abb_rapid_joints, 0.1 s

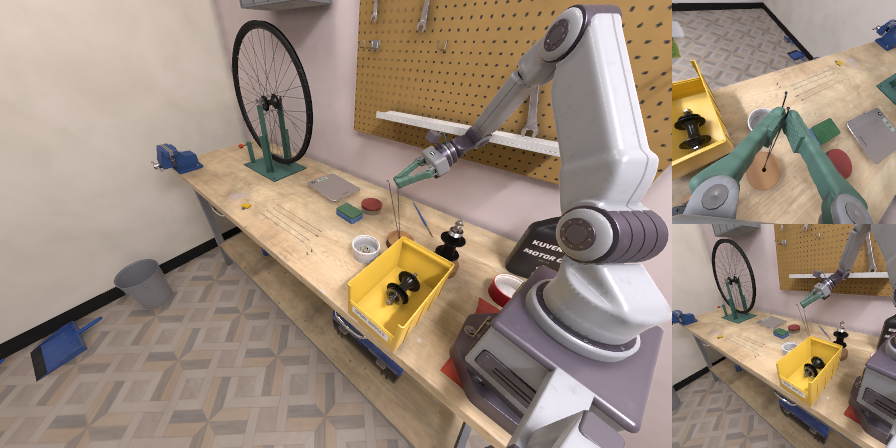R joints 35 39 110 68 64 35, 427 -75 252, 43 72 -54, 86 -51 0, 0. Camera 69 409 558, 63 -46 -62, -59 -80 0
MoveAbsJ [34.8,39.4,109.6,68.5,64.3,34.9], vmax, fine, tool0;
g_MoveTo 0.0;

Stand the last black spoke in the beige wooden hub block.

g_MoveTo 16.9;
